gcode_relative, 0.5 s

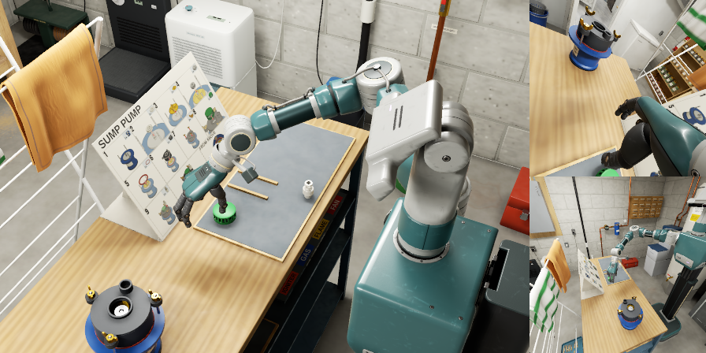R 565 -191 112, 0 0 -100, 63 77 -1, 72, tips 15 3 125, 23 90 125, 6 91 125, -10 40 66, -21 39 60. Base. Camera -16 620 1194, 33 -64 -70, -89 -45 -1

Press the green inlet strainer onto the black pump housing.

G91 G1 X4.3 Y-78.0 Z-44.6 A-0.2 B-0.1 C-0.6 S72.0
